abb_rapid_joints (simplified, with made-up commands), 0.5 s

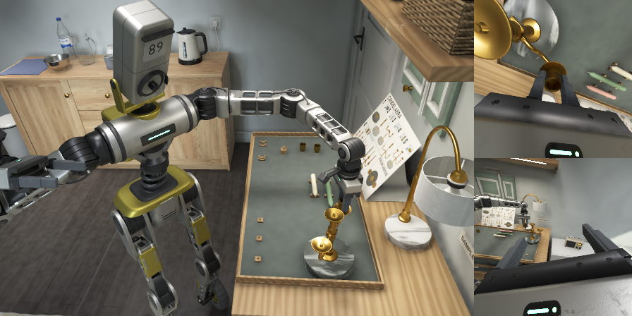R joints -40 54 95 136 -40 62 -41, 260 -298 522, 69 72 -7, 69 -63 36, 110. L joints 88 50 -94 66 91 -85 72, 537 378 183, 0 0 -100, -83 56 0, 29. Torso joints 472. Base. Camera 992 -391 983, -64 50 -58, 64 76 -6
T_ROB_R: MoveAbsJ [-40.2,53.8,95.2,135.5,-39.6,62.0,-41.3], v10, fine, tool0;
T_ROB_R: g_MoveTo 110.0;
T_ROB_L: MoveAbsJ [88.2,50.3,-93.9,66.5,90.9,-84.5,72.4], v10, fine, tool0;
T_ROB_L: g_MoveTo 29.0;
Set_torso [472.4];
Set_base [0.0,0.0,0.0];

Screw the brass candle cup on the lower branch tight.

T_ROB_R: MoveAbsJ [-40.3,54.7,95.9,135.1,-39.6,61.9,-40.5], v10, fine, tool0;
T_ROB_L: MoveAbsJ [89.6,50.6,-95.4,67.1,91.7,-84.1,7.7], v20, fine, tool0;
T_ROB_L: g_MoveTo 0.9;
Set_torso [467.4];
